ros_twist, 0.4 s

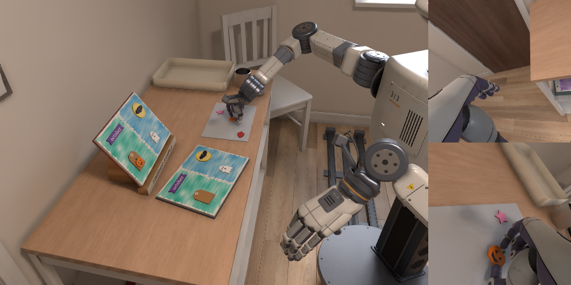R 430 -537 14, 0 0 -100, 18 -98 0, 16, tips 17 25 107, 17 67 107, 7 44 66, -10 41 59, -21 40 53. L 532 232 226, 0 0 -100, -100 0 0, 96, tips 15 12 123, 21 -106 124, 4 -106 125, -13 -107 122, -28 -104 102. Base. Camera 826 596 813, -20 -77 -61, -96 29 -4

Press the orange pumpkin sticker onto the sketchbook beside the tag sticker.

right_twist: {linear: {x: 0.005, y: 0.008, z: 0.010}, angular: {x: 0.00, y: 0.00, z: 0.04}}
right_gripper: {position: 0.001}
right_thumb: {thumb_x: 0.000, thumb_y: 0.000, thumb_z: 0.000}
right_index: {index_x: 0.000, index_y: 0.000, index_z: 0.000}
right_middle: {middle_x: 0.000, middle_y: 0.003, middle_z: -0.008}
right_ring: {ring_x: 0.000, ring_y: 0.003, ring_z: -0.004}
right_little: {little_x: -0.003, little_y: 0.002, little_z: -0.007}
left_twist: {linear: {x: 0.000, y: 0.000, z: 0.000}, angular: {x: 0.00, y: 0.00, z: 0.00}}
left_gripper: {position: 0.096}
left_thumb: {thumb_x: 0.000, thumb_y: 0.000, thumb_z: 0.000}
left_index: {index_x: 0.000, index_y: 0.000, index_z: 0.000}
left_middle: {middle_x: 0.000, middle_y: 0.000, middle_z: 0.000}
left_ring: {ring_x: 0.000, ring_y: 0.000, ring_z: 0.000}
left_little: {little_x: 0.000, little_y: 0.000, little_z: 0.000}
cmd_vel: {linear: {x: 0.000, y: 0.000}, angular: {z: 0.000}}
